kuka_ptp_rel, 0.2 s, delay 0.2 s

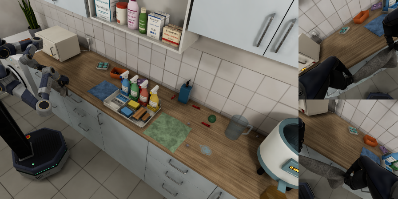R joints 50 68 -85 119 56 -77 45, 414 -92 127, -15 8 -99, 91 39 -11, 0, tips 12 35 125, 17 51 125, 6 45 63, -10 43 56, -22 42 51. L joints 23 78 -95 132 49 -109 129, 330 68 127, -5 -15 -99, -91 -39 10, 0, tips 16 -36 125, 17 -53 126, 7 -45 63, -10 -43 56, -22 -42 51. Torso joints 636. Base. Camera 334 -1471 1197, 41 58 -70, 85 -52 7

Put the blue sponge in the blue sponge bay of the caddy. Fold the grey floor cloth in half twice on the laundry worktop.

R: PTP_REL {A1 -0.19, A2 -2.12, A3 -3.45, A4 -2.88, A5 -2.34, A6 2.11, A7 -0.94}
L: PTP_REL {A1 2.08, A2 -2.27, A3 -5.04, A4 -2.35, A5 -3.67, A6 4.98, A7 -0.90}
